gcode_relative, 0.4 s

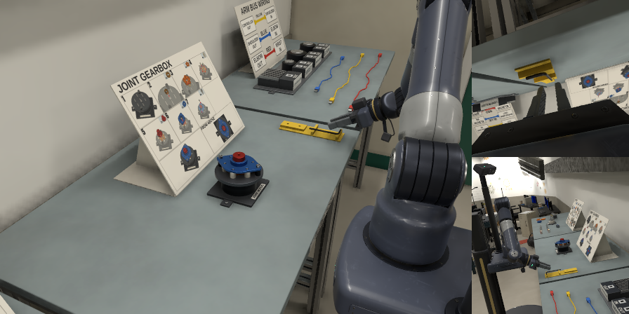R 306 -430 51, 86 -1 -50, 1 100 0, 22. Base. Camera 114 700 584, 36 -78 -51, -91 -42 0

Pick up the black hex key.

G91 G1 X0.0 Y1.1 Z-0.3
